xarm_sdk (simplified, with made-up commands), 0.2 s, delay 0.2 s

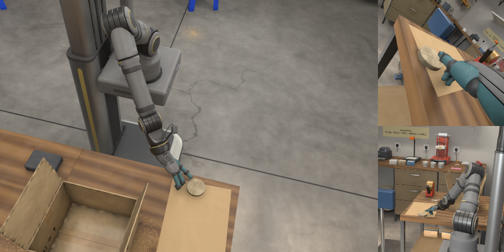R 299 -438 0, 16 -9 -98, 65 -74 18, 0, tips 54 80 67, 19 68 88, 5 71 94. Camera 382 -987 998, -7 62 -78, 97 22 9
arm.set_servo_cartesian([298.9, -438.3, -0.1, 169.8, -3.3, 42.0])
arm.set_gripper_position(0)
arm.move_thumb(54.1, 80.3, 67.0)
arm.move_index(19.2, 67.7, 88.4)
arm.move_middle(4.5, 70.7, 93.7)

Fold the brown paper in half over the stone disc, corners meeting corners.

arm.set_servo_cartesian([284.3, -437.8, -10.3, 169.8, -3.3, 42.1])
arm.move_thumb(54.2, 80.4, 66.2)
arm.move_index(19.0, 68.2, 88.8)
arm.move_middle(4.6, 70.6, 93.7)
